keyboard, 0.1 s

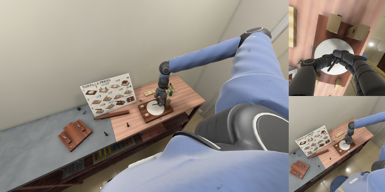R 139 721 544, 0 100 0, 62 0 -79, 0, tips 0 -13 174, 15 -3 172, -15 17 179. Base. Head -30 49. Camera 1701, 0 76 66, 100 0 0

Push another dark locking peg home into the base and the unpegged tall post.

> d11 r18 w4 q1 middle 0 -1 -1
